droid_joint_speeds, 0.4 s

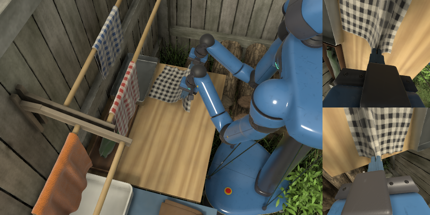R joints 4 5 118 4 -106 -100, 499 -230 102, 30 4 -95, 94 13 30, 2. L joints -39 14 106 -13 -107 -49, 472 -37 101, 30 4 -95, -94 -13 -30, 2. Torso joints 667. Base. Camera 155 811 1423, 25 -47 -85, -91 -41 -5

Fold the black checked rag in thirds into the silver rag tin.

[0.02, 0.10, 0.25, 0.10, 0.12, 0.04, 0.98, -0.04, 0.10, 0.22, -0.36, 0.05, -0.16, 0.98, 0.000, 0.000, 0.000, 0.000]
